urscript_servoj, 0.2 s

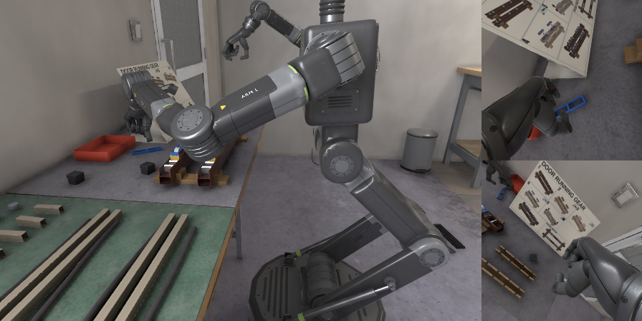R joints 110 95 -72 122 96 -85 19, 349 -401 1106, -1 0 -100, 98 17 -1, 19, tips 17 23 106, 17 70 108, 6 43 74, -10 40 66, -22 39 59. L joints 66 20 -53 77 64 -71 -9, 585 37 893, -1 0 -100, -60 80 1, 21, tips 17 -22 106, 17 -72 107, 6 -43 74, -10 -41 66, -22 -39 60. Torso joints 266. Base. Camera 125 901 1196, 15 -91 -38, -99 -15 -3
servoj([1.9181, 1.6580, -1.2521, 2.1225, 1.6736, -1.4837, 0.3234]) # right
rq_move(206) # right
set_thumb([0.017, 0.023, 0.106]) # right
set_index([0.017, 0.070, 0.108]) # right
set_middle([0.006, 0.043, 0.074]) # right
set_ring([-0.010, 0.040, 0.066]) # right
set_little([-0.022, 0.039, 0.059]) # right
servoj([1.1536, 0.3484, -0.9310, 1.3456, 1.1116, -1.2401, -0.1634]) # left
rq_move(199) # left
set_thumb([0.017, -0.022, 0.106]) # left
set_index([0.017, -0.072, 0.107]) # left
set_middle([0.006, -0.043, 0.074]) # left
set_ring([-0.010, -0.041, 0.066]) # left
set_little([-0.022, -0.039, 0.060]) # left
set_torso([0.266])
set_base([0.000, 0.000, 0.0000])

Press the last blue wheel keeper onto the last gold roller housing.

servoj([1.9183, 1.6571, -1.2518, 2.1230, 1.6742, -1.4843, 0.3248]) # right
rq_move(205) # right
set_little([-0.021, 0.039, 0.059]) # right
servoj([1.1418, 0.3202, -0.9334, 1.2638, 1.1334, -1.1952, -0.2675]) # left
set_middle([0.006, -0.043, 0.073]) # left
set_ring([-0.010, -0.041, 0.065]) # left
set_little([-0.021, -0.039, 0.059]) # left
set_base([0.000, 0.000, 0.0002])
